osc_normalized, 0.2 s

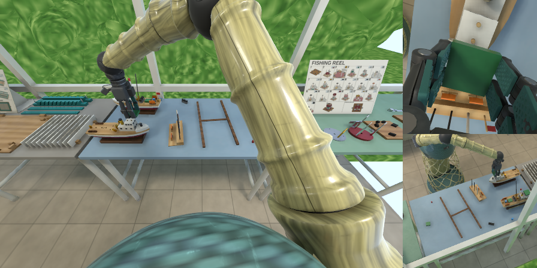R 757 247 998, -1 -1 -100, 99 -14 -1, 52. Base. Camera 131 -13 1408, 70 -12 -71, -16 -99 0

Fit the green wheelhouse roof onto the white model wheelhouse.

[0.013, 0.160, -0.104, 0.001, -0.002, -0.029, 0.26, 0.000, 0.000, 0.000]
